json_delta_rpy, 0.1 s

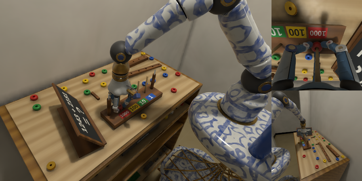R 424 343 56, 0 0 -100, 47 88 0, 26, tips 0 -21 146, 19 11 146, -17 10 146. Base. Camera 54 682 570, 49 -58 -64, -70 -70 10

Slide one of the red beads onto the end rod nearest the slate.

{"arm": {"position": {"x": -0.1, "y": 0.0, "z": 4.1}, "grip": 0.09, "thumb": {"thumb_x": 0.0, "thumb_y": -6.0, "thumb_z": 2.0}, "index": {"index_x": 5.0, "index_y": 4.0, "index_z": 3.0}, "middle": {"middle_x": -4.0, "middle_y": 4.0, "middle_z": 3.0}}}
